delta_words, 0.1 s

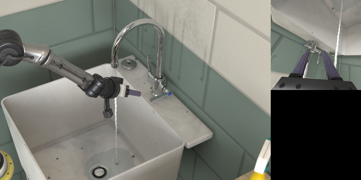R -1 1011 1205, 45 64 62, -88 21 42, 42. Camera 1443, 1 64 77, 100 -1 0

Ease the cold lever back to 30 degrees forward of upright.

R right 16 down 16 away 7 tipaway 6 cw 7 tipleft 1 close 3
